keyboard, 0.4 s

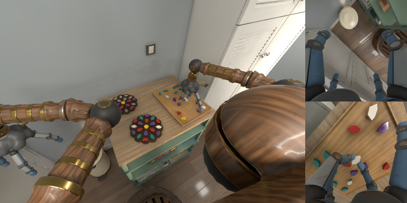R 266 656 663, 0 100 0, -81 0 -59, 18, tips 0 -18 179, 140 0 163, 0 19 179, -142 0 161. L -583 589 226, 0 100 0, 85 0 53, 195, tips 0 110 179, 110 0 179, 0 -110 179, -110 0 179. Base. Head -32 46. Camera 709, 0 72 69, 100 0 0

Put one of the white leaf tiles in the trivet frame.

R> a65 r9 s3 q8 x16 index -1 0 1
